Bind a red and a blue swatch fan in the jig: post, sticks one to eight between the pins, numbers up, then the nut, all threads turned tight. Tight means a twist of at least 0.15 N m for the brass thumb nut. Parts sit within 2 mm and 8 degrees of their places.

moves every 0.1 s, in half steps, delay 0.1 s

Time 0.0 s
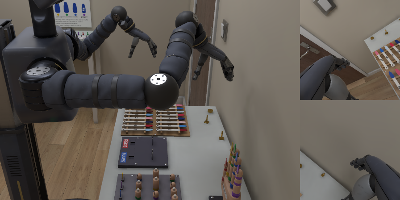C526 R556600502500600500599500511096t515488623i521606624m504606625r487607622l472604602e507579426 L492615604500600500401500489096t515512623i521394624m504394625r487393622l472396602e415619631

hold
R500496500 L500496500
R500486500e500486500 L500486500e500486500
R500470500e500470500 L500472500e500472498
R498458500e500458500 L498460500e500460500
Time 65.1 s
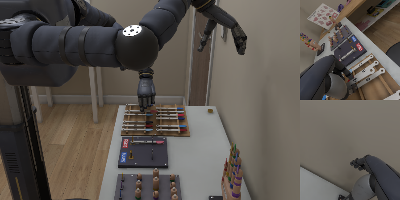C526 R554566475500600500600500494096t515488623i521606624m504606625r487607622l472604602e493546409 L494656538501600492502508600002t515467624i516443625m507456572r490460564l478460557e450584624

L515500396
L515500398
L514502402498498498500
L511504412
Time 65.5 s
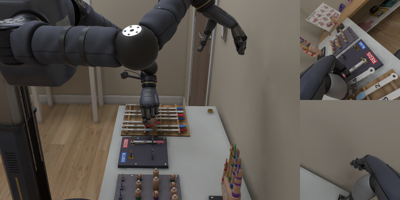C526 R554566475500600500600500494096t515488623i521606624m504606625r487607622l472604602e493546409 L497656515502600492502508600002t515467624i516443625m507456572r490460564l478460557e462595611

L507514439500500498500
L504522465
L500516486
L500506498
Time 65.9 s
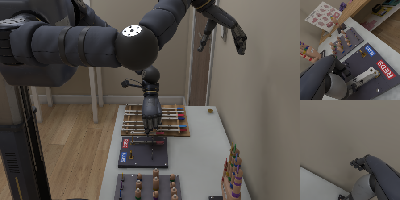C526 R554566475500600500600500494096t515488623i521606624m504606625r487607622l472604602e493546409 L499659501503600492501508600002t515467624i516443625m507456572r490460564l478460557e468603600

hold
hold
L498500498500496498500
L498502496500494498500
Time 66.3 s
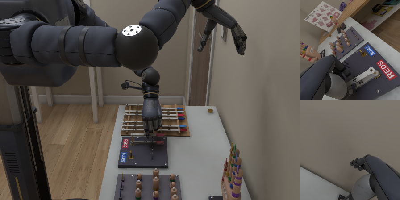C526 R554566475500600500600500494096t515488623i521606624m504606625r487607622l472604602e493546409 L499659501503600492501508600002t515467624i516443625m507456572r490460564l478460557e468603600

L498504498
L500504500500498500500
L500506500
hold
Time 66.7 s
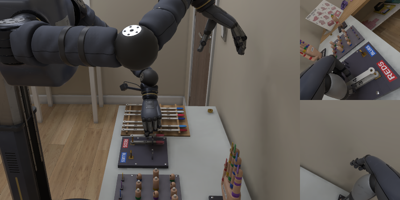C526 R554566475500600500600500494096t515488623i521606624m504606625r487607622l472604602e493546409 L499660500504600492498508600002t515467624i516443625m507456572r490460564l478460557e467604600

L500504498
hold
L502502500
L502500502
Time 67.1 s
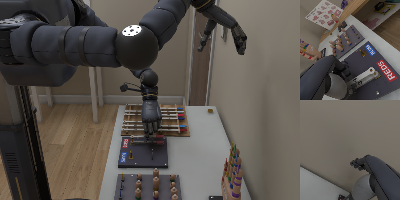C526 R554566475500600500600500494096t515488623i521606624m504606625r487607622l472604602e493546409 L499661500504600492498508600002t515467624i516443625m507456572r490460564l478460557e467604599

L500500504
L498500504
L496500500
L494502497
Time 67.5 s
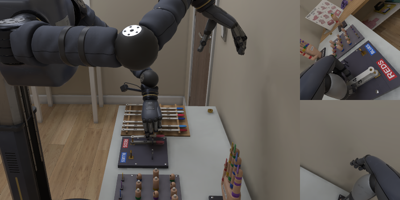C526 R554566475500600500600500494096t515488623i521606624m504606625r487607622l472604602e493546409 L499661501504600492498508600002t515467624i516443625m507456572r490460564l478460557e467604600

L498502496
L502502498
L502504500
L500504502
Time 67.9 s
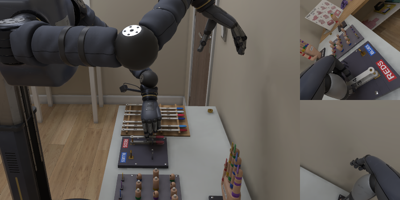C526 R554566475500600500600500494096t515488623i521606624m504606625r487607622l472604602e493546409 L499662500504600492498508600002t515467624i516443625m507456572r490460564l478460557e466605599

L502508502498500504500
L504510500499500508500
hold
L500502500500500502500
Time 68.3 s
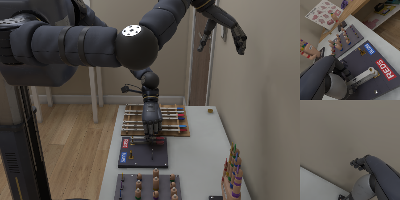C526 R554566475500600500600500494096t515488623i521606624m504606625r487607622l472604602e493546409 L499663500501600491498509600002t515467624i516443625m507456572r490460564l478460557e467605599

hold
hold
hold
L502506500500500502500
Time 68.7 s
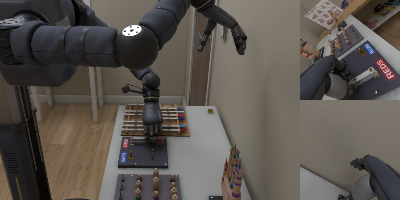C526 R554566475500600500600500494096t515488623i521606624m504606625r487607622l472604602e493546409 L499664500500600491498509600002t515467624i516443625m507456572r490460564l478460557e467605599

L502512500500500504500
L498514500500500500500
L496512500499500494500i500501500r500500499
L496506500499500494500t500499500r500500499
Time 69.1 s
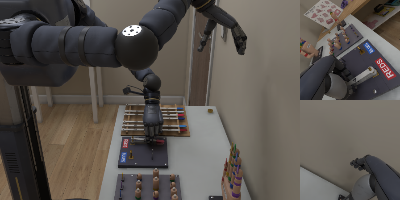C526 R554566475500600500600500494096t515488623i521606624m504606625r487607622l472604602e493546409 L499666500499600491498509600002t515467624i516443625m507456572r490460564l478460557e467606598

Lt500501500i500499500r500500501
Lt500503500i500498500r500500501
Lt500504500i499497500
Lt500504500i499496500
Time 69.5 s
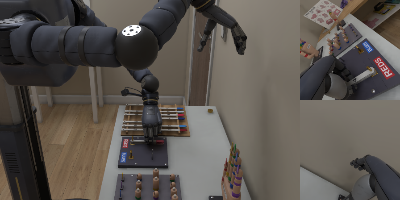C526 R554566475500600500600500494096t515488623i521606624m504606625r487607622l472604602e493546409 L499666500502600491498509600004t515468625i516442626m507456572r490460564l478460557e466606598

L500500500t500501500i499495500m500500501l500500501
Lr500500501
Lm500500501
hold
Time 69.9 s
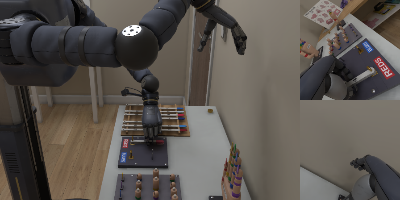C526 R554566475500600500600500494096t515488623i521606624m504606625r487607622l472604602e493546409 L499667500502600491498509600009t515471624i515437626m507456572r490460565l478460558e466606598

L500498500
L500488500
L500476502m500500501l501500501
L505458511r500500501
L513446529
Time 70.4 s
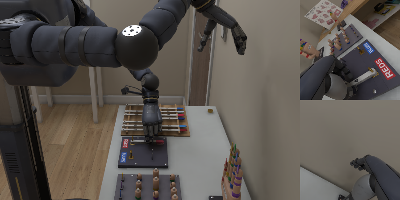C526 R554566475500600500600500494096t515488623i521606624m504606625r487607622l472604602e493546409 L499664500502600491498509600009t515471624i515436626m507456573r490460565l478460559e466605599

L526462557
L539486582500502502500t500499500i500502500
L544498594t500498500
L545498596500502500500
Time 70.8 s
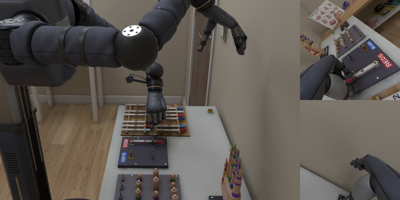C526 R554566475500600500600500494096t515488623i521606624m504606625r487607622l472604602e493546409 L505656512501600491498509600009t515470624i515436626m507456574r490460566l479460559e466598607

L544500594
L544500594500502500500
L544500594
L544502594502502502500
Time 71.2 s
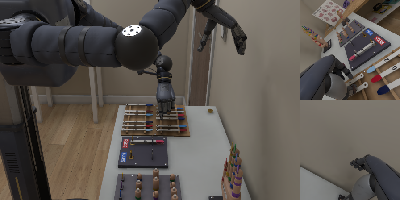C526 R554566475500600500600500494096t515488623i521606624m504606625r487607622l472604602e493546409 L515656533501600491500509600006t515469624i515438626m507456574r490460566l479460559e462591614

L540506588e501484510
L536512577e504490504
L523524550500502500500e504502496
L511530523
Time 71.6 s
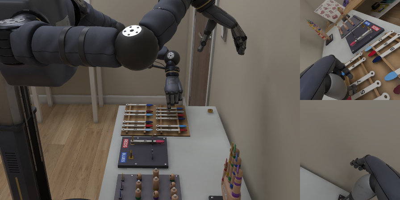C526 R554566475500600500600500494096t515488623i521606624m504606625r487607622l472604602e493546409 L524657553500600491501509600006t515469624i515438626m507456574r490460566l479460559e461588616

L503522506
hold
hold
hold
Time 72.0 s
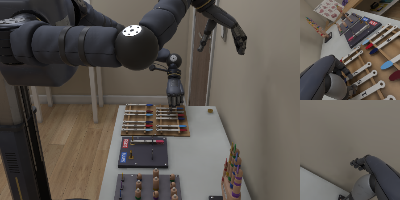C526 R554566475500600500600500494096t515488623i521606624m504606625r487607622l472604602e493546409 L525662556500600491501509600006t515469624i515438626m507456574r490460566l479460559e462590615

L500516500
L502532498
L502532498
L500522500
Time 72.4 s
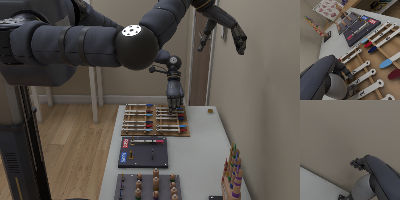C526 R554566475500600500600500494096t515488623i521606624m504606625r487607622l472604602e493546409 L525665555500600491501509600006t515469624i515438626m507456574r490460566l479460559e462592614

hold
hold
Lt500496500i501505500
L500500500t500495500i501506500
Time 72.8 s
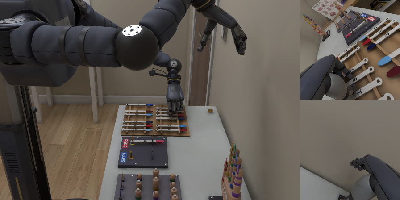C526 R554566475500600500600500494096t515488623i521606624m504606625r487607622l472604602e493546409 L525668555500600491501509600006t515469624i515438626m507456574r490460566l479460559e462593613

Lt500495500i501506500
Lt500499499i500503499
Lt500498499i500503499m499501499r500500499
L500492500r500500498l500500499
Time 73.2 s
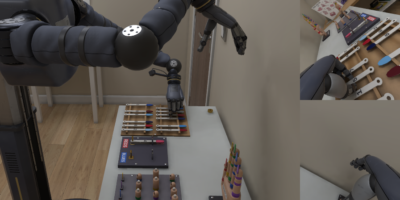C526 R554566475500600500600500494096t515488623i521606624m504606625r487607622l472604602e493546409 L525668555500600491501509600002t515466625i516442626m507456574r490460566l479460559e462593613

L500478498m500500498
L497454494l500500498
L493438487
L479448456
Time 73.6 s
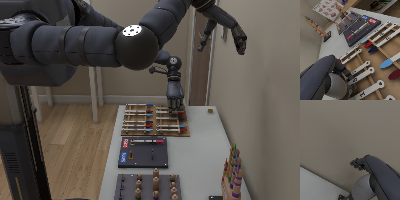C526 R554566475500600500600500494096t515488623i521606624m504606625r487607622l472604602e493546409 L525663555500600491501509600002t515467624i516442626m506456572r490460564l479460558e462591614

L464472423500498498500
L456490408e506504495
L455496404500500498500
L455498404
